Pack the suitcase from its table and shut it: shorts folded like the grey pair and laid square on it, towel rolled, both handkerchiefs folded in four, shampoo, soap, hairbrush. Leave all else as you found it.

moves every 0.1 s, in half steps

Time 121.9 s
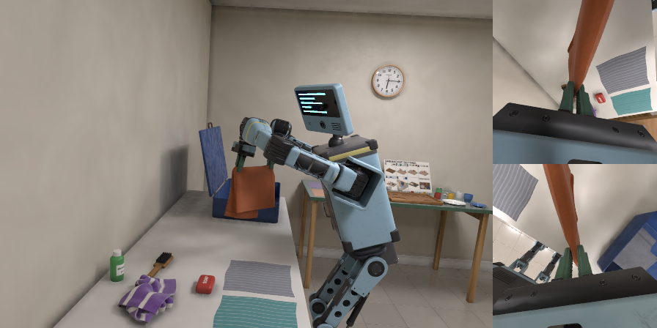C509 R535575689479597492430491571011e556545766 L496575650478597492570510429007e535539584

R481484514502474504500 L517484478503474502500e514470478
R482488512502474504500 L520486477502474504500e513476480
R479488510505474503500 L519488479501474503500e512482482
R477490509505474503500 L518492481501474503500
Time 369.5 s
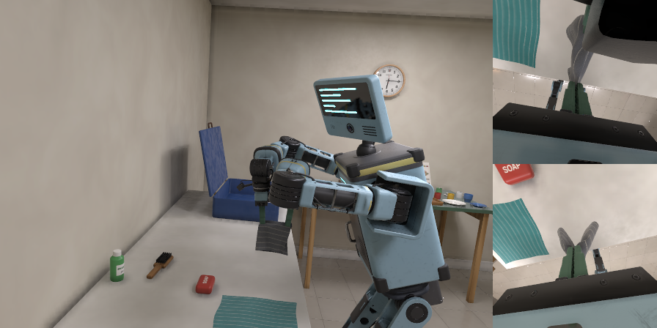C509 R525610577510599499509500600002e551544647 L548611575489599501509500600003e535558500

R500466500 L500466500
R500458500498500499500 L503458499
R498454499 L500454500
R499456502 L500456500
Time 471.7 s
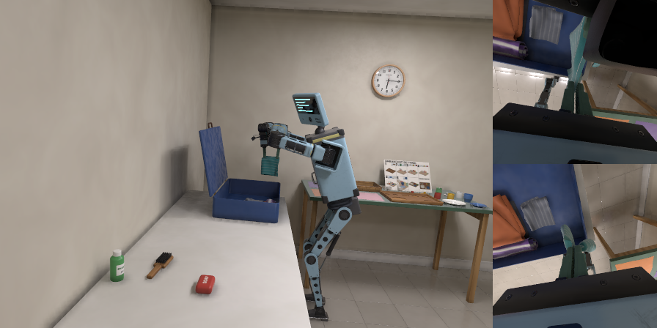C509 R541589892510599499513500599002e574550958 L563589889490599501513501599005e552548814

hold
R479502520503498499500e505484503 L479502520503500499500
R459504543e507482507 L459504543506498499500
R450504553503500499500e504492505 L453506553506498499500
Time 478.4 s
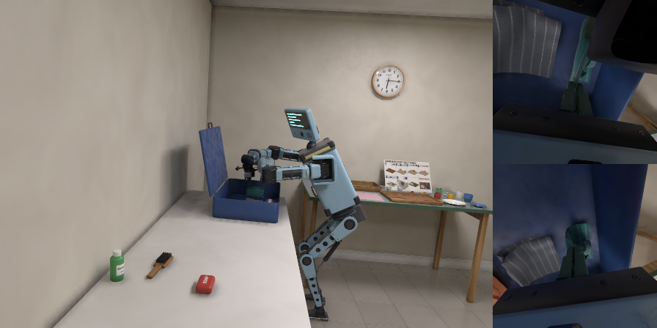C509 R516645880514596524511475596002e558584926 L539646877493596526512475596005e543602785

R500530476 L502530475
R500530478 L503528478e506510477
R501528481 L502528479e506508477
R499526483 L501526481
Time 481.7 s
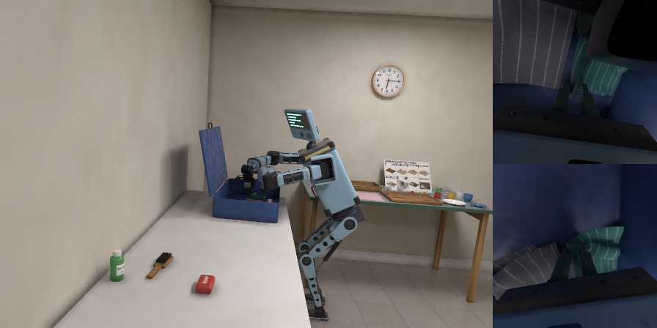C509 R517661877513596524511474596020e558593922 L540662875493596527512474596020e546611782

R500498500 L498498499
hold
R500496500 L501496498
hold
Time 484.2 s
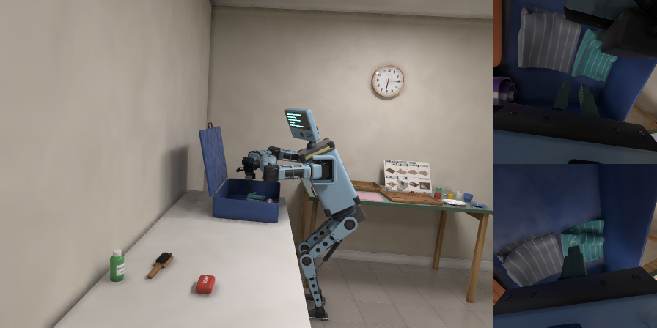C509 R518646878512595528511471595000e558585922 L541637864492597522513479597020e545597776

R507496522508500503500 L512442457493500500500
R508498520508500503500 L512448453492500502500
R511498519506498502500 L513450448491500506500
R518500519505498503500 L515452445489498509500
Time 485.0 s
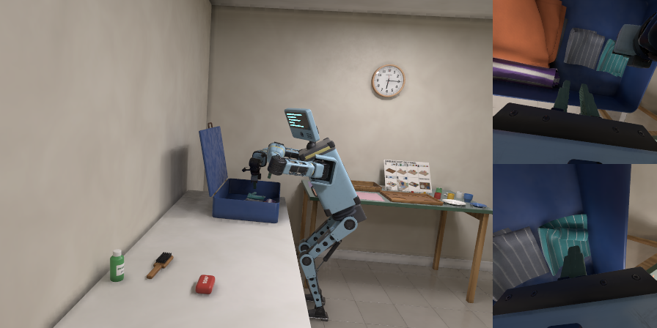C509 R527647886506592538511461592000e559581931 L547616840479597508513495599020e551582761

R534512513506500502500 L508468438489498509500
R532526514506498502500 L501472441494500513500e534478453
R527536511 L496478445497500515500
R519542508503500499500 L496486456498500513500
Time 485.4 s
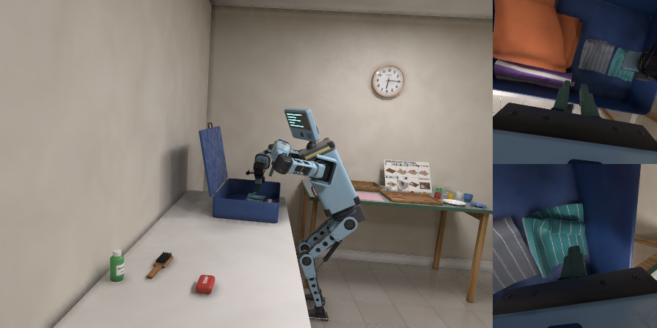C509 R534653888505591541510459590000e559582934 L548611827469595504512500599020e558578751

R513540506 L496490471499500509500
R507526504 L496496485499500504500
hold
hold
L502500501
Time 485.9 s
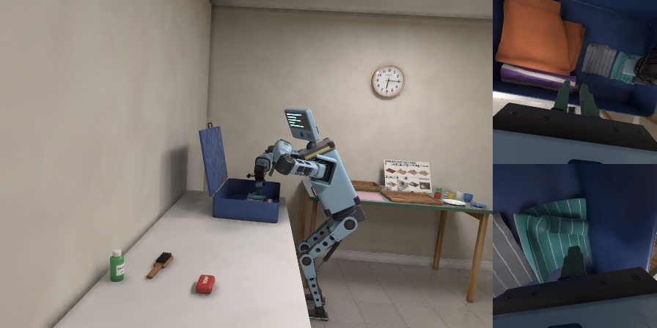C509 R535658889505591542511458590000e559585935 L547610825466594504513500599020e561578747

hold
L500500500
R498500499
hold
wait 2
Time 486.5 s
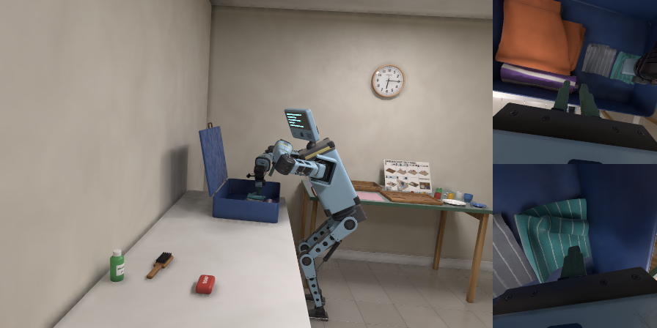C509 R535658889505591542511458590000e559585934 L547610825466594504513500599020e561578747

R497508501
R494514501
R489514502
R481510504
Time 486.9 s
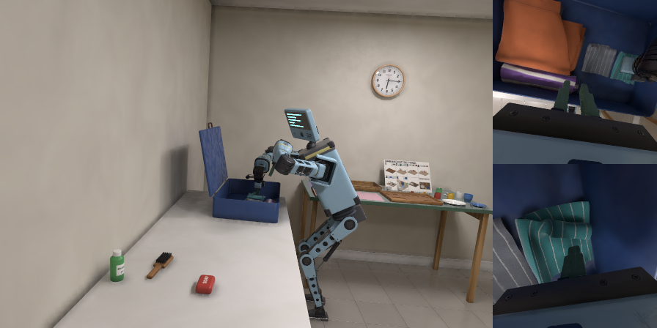C509 R533660889506591542511458590000e559586934 L547610825466594504513500599020e561578747

R475506505
R471502504
R468500505
R467500507
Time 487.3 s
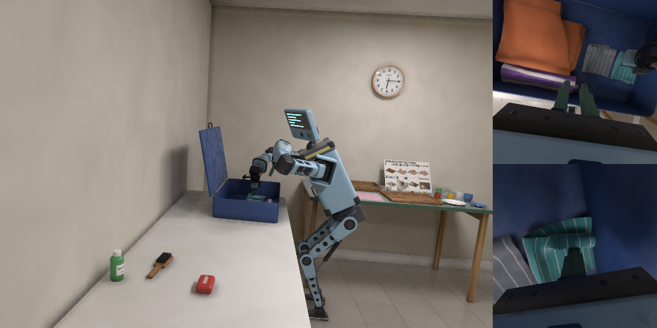C509 R526660890506591542511458590000e558587932 L547610825466594504513500599020e561578747

R468500508
R469498506
R469494503
R472490503
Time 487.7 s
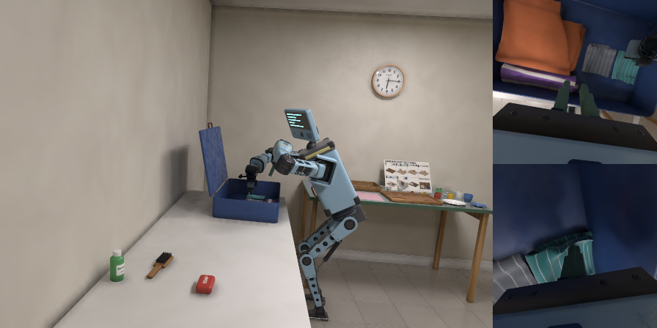C509 R519660891506591542510458590000e558588930 L547610825466594504513500599020e561578747

R474486502
R477482502499500502500
R482478498497500501500
R487474494497500501500
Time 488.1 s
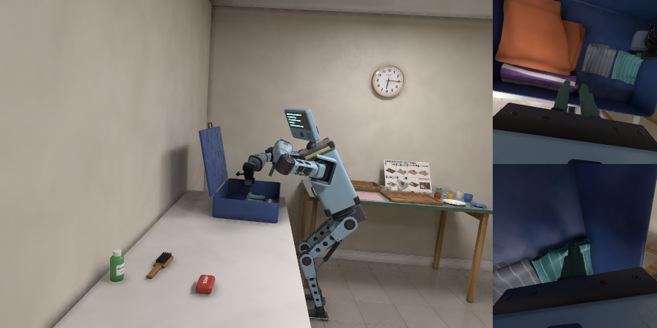C509 R515655891506591540511459591000e558587928 L547610825466594504513500599020e561578747

R494472491494500501500
R498472492493500503500
R499474490492500502500
R502474487493500500500
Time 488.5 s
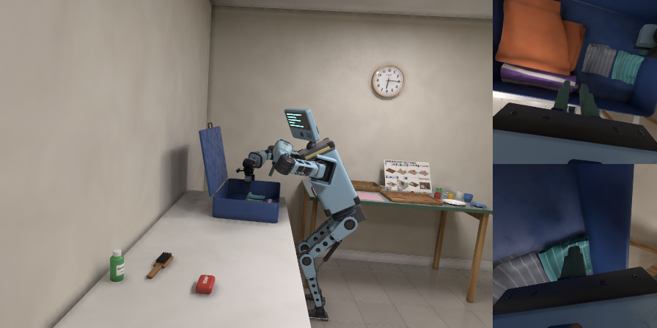C509 R514649889504593535511464593000e558584929 L547610825466594504513500599020e561578747

R502472487493500500500
R504472486493500500500
R505476489494500501500
R504484491
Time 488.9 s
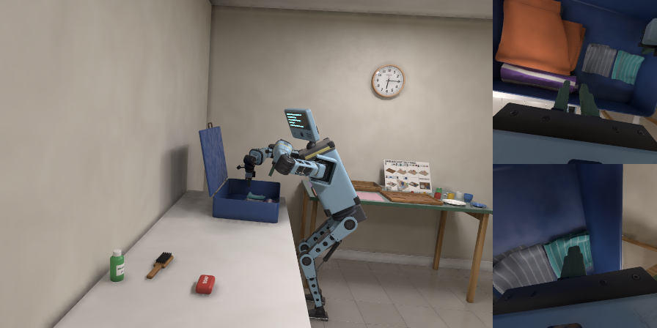C509 R515644886504595531511468594000e559581930 L547610825466594504513500599020e561578747

R503492495497500501500
R501498498
hold
hold
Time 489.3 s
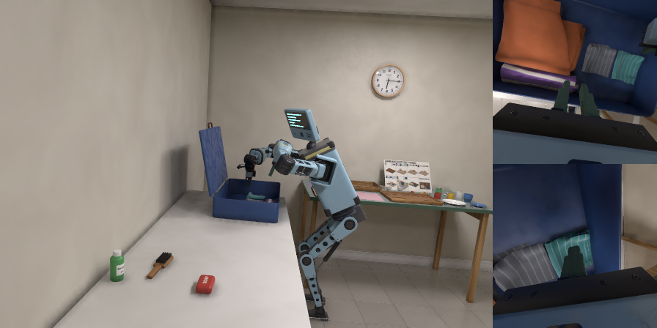C509 R515643886504595530511469595000e559580931 L547610825466594504513500599020e561578747

R501500496498494499535
R501498491498486496500
R503496488494478494500
R506496484492472494500
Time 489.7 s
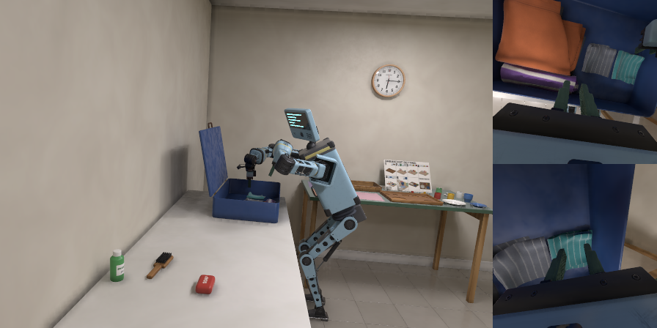C509 R516643884503596528498472596035e559580931 L547610825466594504513500599020e561578747

R507496483492470494500
R505498482492470494500
R504498483492470494500
R506498484492470494500
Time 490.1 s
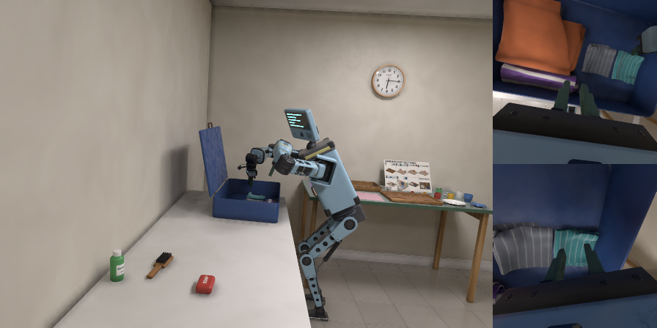C509 R517642880501597522475479594035e559581932 L547610825466594504513500599020e561578747

R506500484492470494500
R506500484490470493500
R506500484490470493500
R506500484492470494500
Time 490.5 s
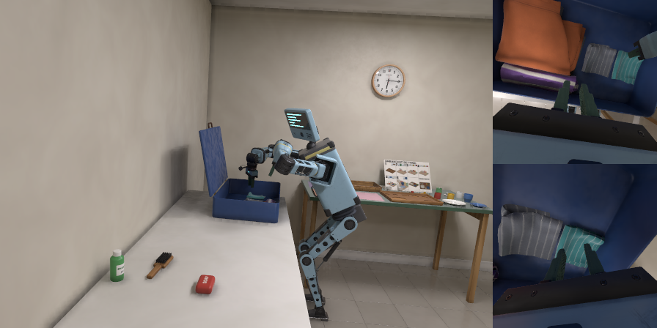C509 R518642877501599516453487587035e559582933 L547610825466594504513500599020e561578747

R506500484493468496500
R504500483493468496500
R504502483494470498500
R506506484494470498500
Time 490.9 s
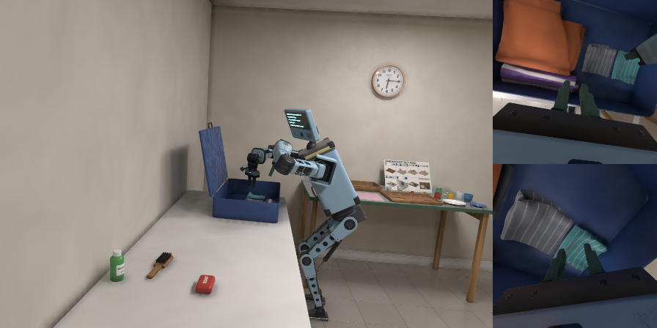C509 R519642873500599511433492574035e559583933 L547610825466594504513500599020e561578747

R507506486494468498500
R506508484494468498500e500500500
R506508484494470498500
R506510484494470498500
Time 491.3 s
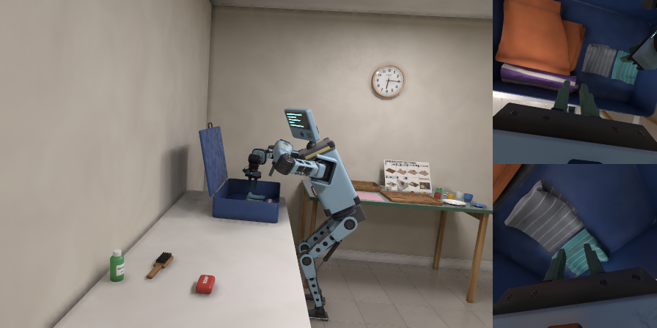C509 R521644870500600507417496556035e559583933 L547610825466594504513500599020e561578747

R504514486494468498500
R504514486493468500500
R505516489491468499500
R504518491494470498500
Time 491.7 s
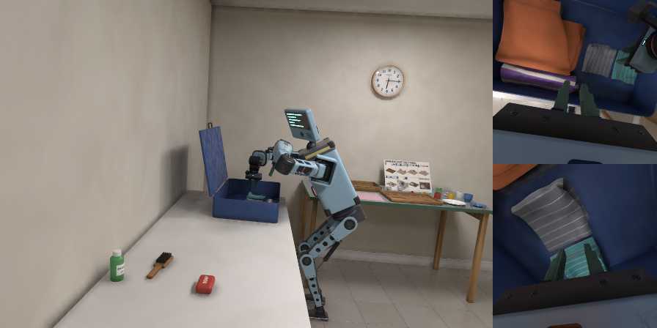C509 R522648867500600501406499534035e559586934 L547610825466594504513500599020e561578747

R503530492497470498500
R503540492498470499500
R502540497500474500500
R501534498500482500500
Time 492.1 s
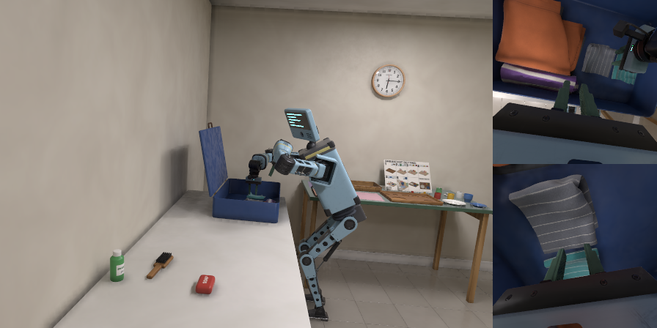C509 R522654866500600500401500516035e558591933 L547610825466594504513500599020e561578747

R501522498500492500500
hold
hold
hold
R502504501
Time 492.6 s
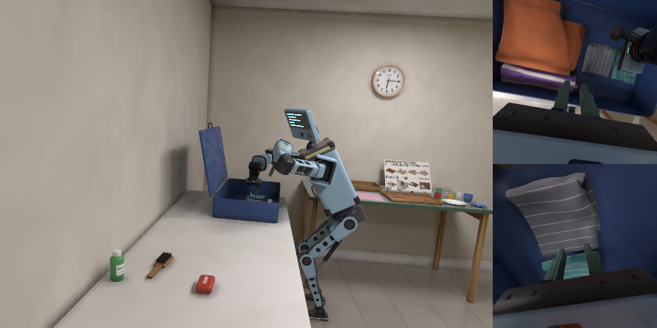C509 R523657866500600500401500512035e558592933 L547610825466594504513500599020e561578747

R502510501
R502518504
R502522504
R502522501
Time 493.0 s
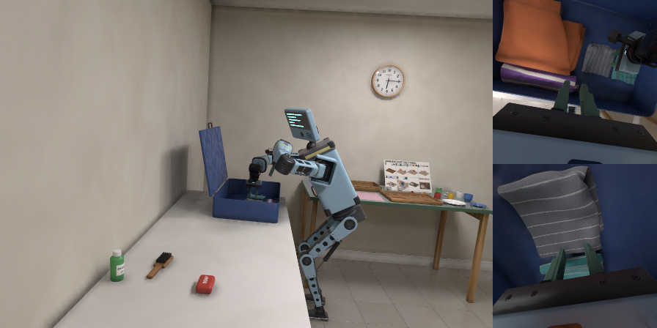C509 R523661866500600500401500512035e559594934 L547610825466594504513500599020e561578747

R502522501
R502520501
R500514500
hold
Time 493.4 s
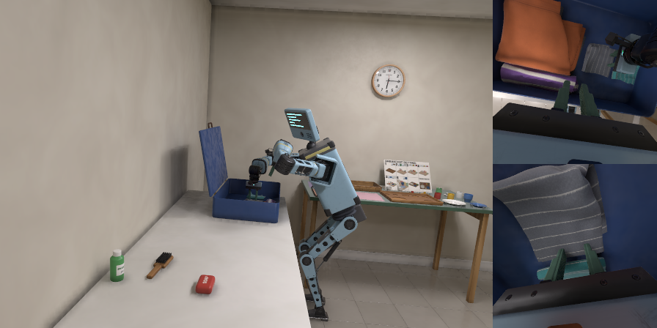C509 R523664866500600500401500513035e559596933 L547610825466594504513500599020e561578747

R500506500500498500500
hold
hold
R499506502500500500490
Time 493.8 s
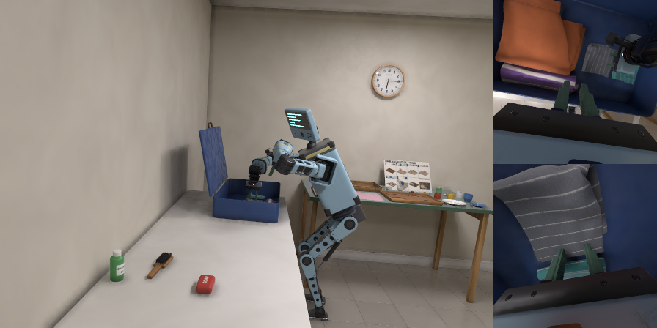C509 R523664866500600500401500512035e559596933 L547610825466594504513500599020e561578747

R499506502500500500490
R500506500502500501490
hold
R500506500500500500497
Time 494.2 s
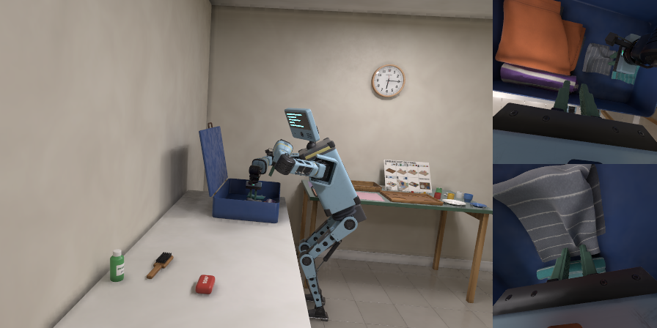C509 R523664866500600500401500512018e559596933 L547610825466594504513500599020e561578747

hold
hold
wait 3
R500506500500500500491
R500506500500500500491
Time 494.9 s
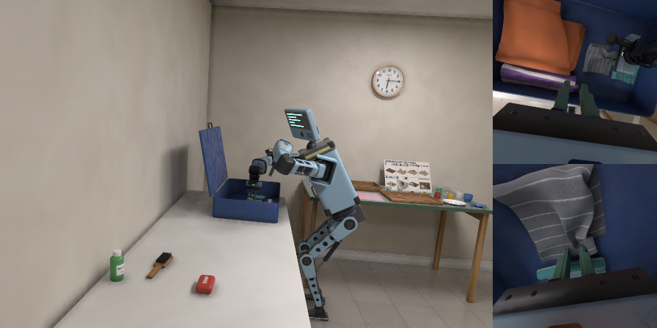C509 R523664866500600500401500512010e559596934 L547610825466594504513500599020e561578747

R500506500502500501495
hold
hold
hold
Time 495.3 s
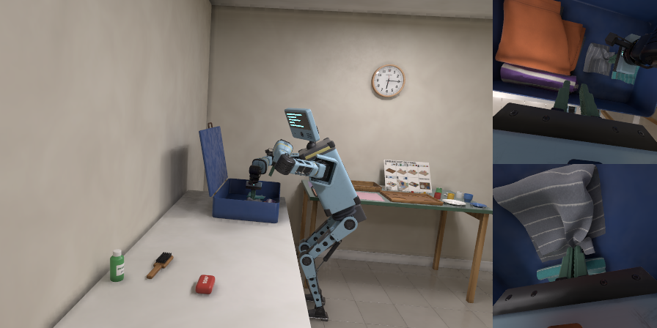C509 R523664866500600500401500512002e559596933 L547610825466594504513500599020e561578747

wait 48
R499506502500500500516
hold
hold
hold
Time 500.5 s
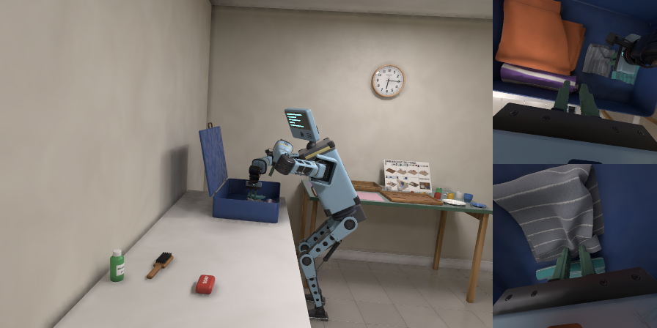C509 R523664866499600500401499512018e559596934 L547610825466594504513500599020e561578747

hold
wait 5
R503506499501500498521
hold
hold
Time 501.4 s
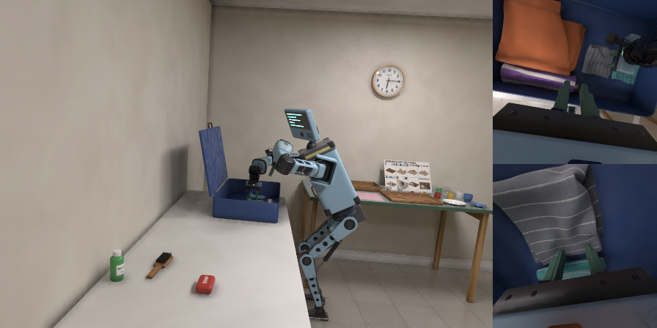C509 R523664866500600500401500512038e559596933 L547610825466594504513500599020e561578747

hold
hold
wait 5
R500504500494500501500
R499504502484500502500
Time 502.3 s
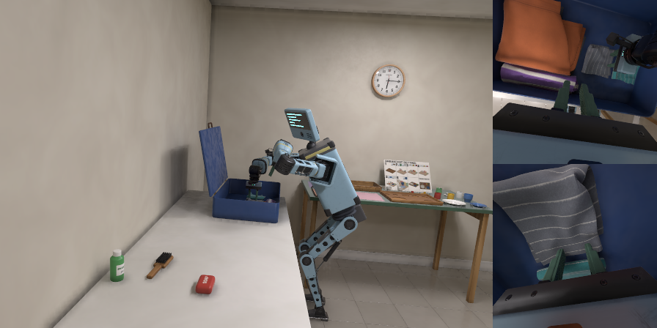C509 R523664866500600497401500512038e559596934 L547610825466594504513500599020e561578747

R499504502476500503500
R499502502471500504500
R500502500466500504500
R500502500466500504500
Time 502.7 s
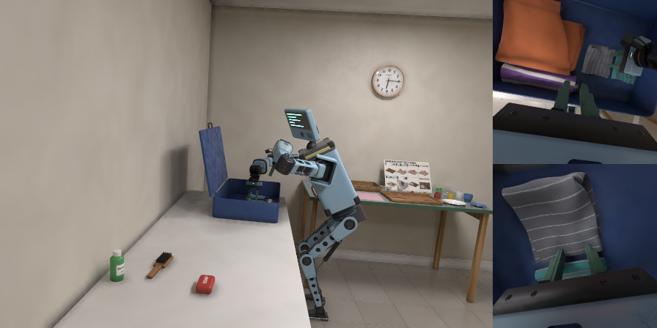C509 R523664866497597475401500512039e561600946 L547610825466594504513500599020e561578747

R500504500473500504500
R500504500481500504500
R500504500489500502500
hold
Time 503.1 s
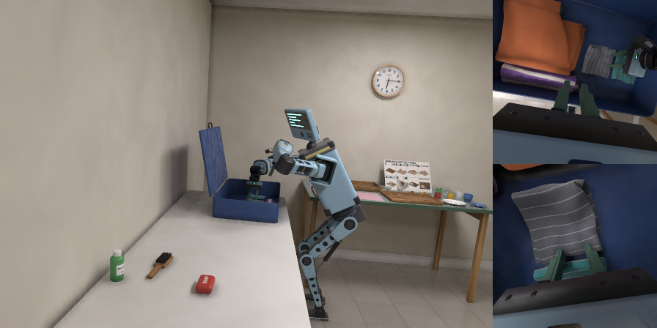C509 R523663866495593463401500512039e564604953 L547610825466594504513500599020e561578747

hold
R499504497
R497504493
R498504489
R499504487
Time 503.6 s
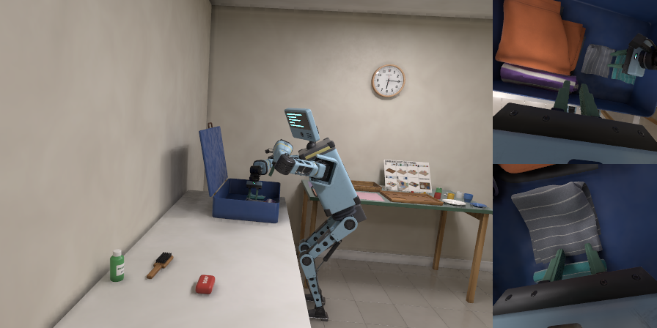C509 R523663865495593463401500512039e564604952 L547610825466594504513500599020e561578747

R499504487
R498504484
R498504484
R497504486
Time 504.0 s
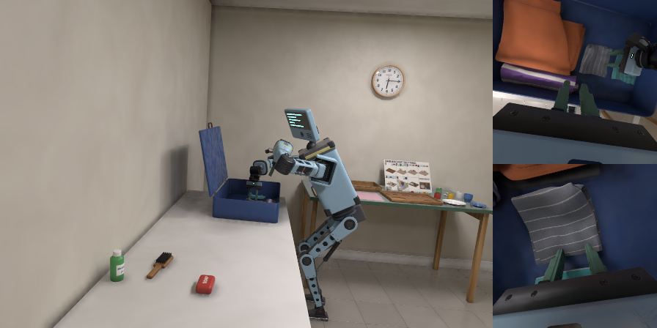C509 R523663863495593463401500512039e563605949 L547610825466594504513500599020e561578747

R498504489
R498504492
hold
hold
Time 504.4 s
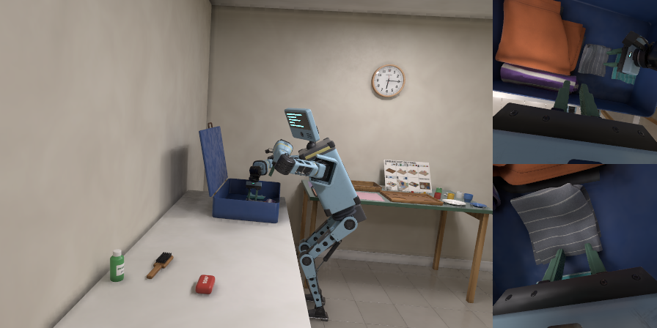C509 R522663861495593463401500512039e562605948 L547610825466594504513500599020e561578747

R501504498
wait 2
R499504497
R499504494
R499504490
R499504487
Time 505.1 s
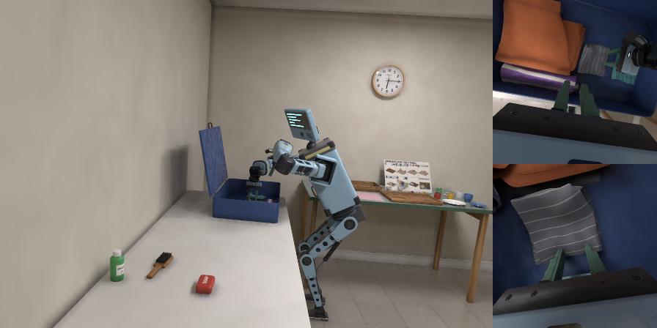C509 R522663860495593463401500512039e562605947 L547610825466594504513500599020e561578747

R499504487
R498504489
R499504490
R500504493
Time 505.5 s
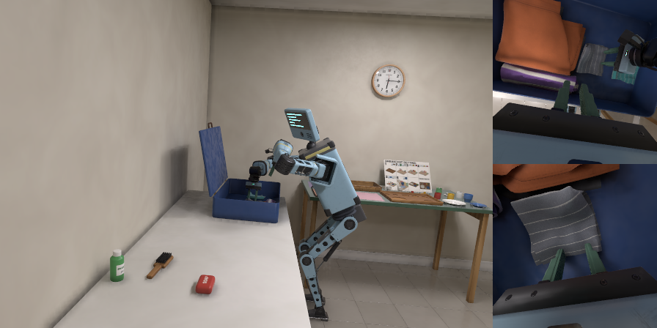C509 R522663857495593463401500512039e562605945 L547610825466594504513500599020e561578747

hold
hold
hold
R499504494503500499500
R498504492508500498500
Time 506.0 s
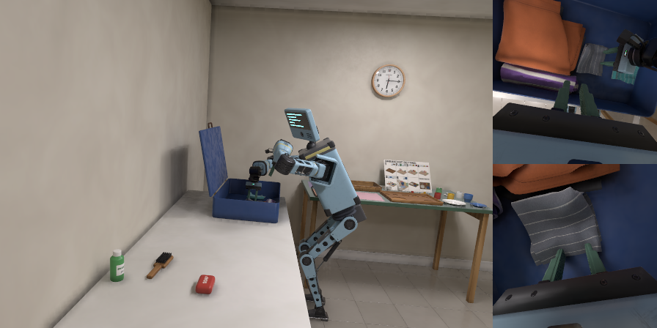C509 R522663857496593464401500512039e561605944 L547610825466594504513500599020e561578747

R500506493513500499500
R501506496516500498500
R498506499518500498500
R500504500518500498500
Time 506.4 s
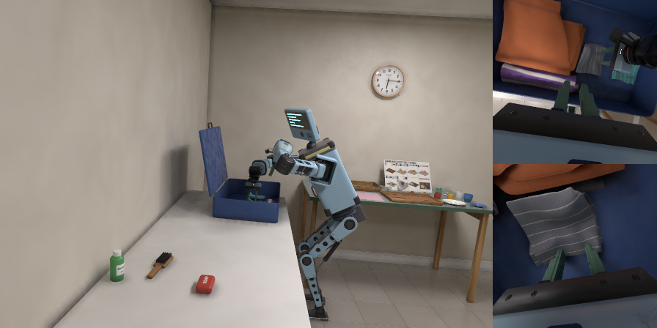C509 R521664856497596472401500512039e560602937 L547610825466594504513500599020e561578747

R501504498518500498500
R499504497518500498500
R500504500518500498500
R500502500517500499500
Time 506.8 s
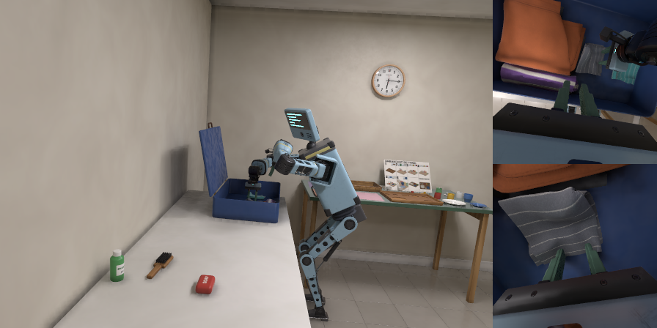C509 R521664856499599487401500512039e559599930 L547610825466594504513500599020e561578747

R500502500517500499500
R500502500518500498500
R500502500518500498500
R500502500518500498500
